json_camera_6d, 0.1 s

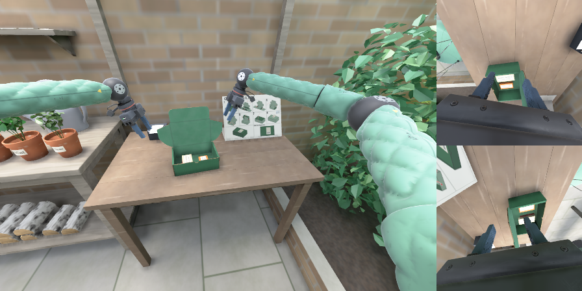R 51 -163 841, -40 81 44, 25 55 -79, 61. L -350 -68 735, 30 75 60, 10 -64 76, 60. Base. Head -9 34. Camera 1384, 0 -82 -57
{"right": {"position": [0.051, -0.163, 0.841], "rotation": [0.883, 0.205, 0.422, 0.251, 0.555, -0.793], "gripper": 0.061}, "left": {"position": [-0.350, -0.068, 0.735], "rotation": [-0.949, 0.167, 0.268, 0.100, -0.645, 0.758], "gripper": 0.060}, "base": [0.000, 0.000, 0.000], "head": [-0.149, 0.599]}

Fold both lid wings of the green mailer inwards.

{"right": {"position": [0.051, -0.163, 0.842], "rotation": [0.882, 0.206, 0.423, 0.251, 0.555, -0.793], "gripper": 0.061}, "left": {"position": [-0.346, -0.100, 0.754], "rotation": [-0.909, 0.407, 0.088, -0.184, -0.582, 0.793], "gripper": 0.067}, "base": [0.000, 0.000, 0.001], "head": [-0.148, 0.600]}
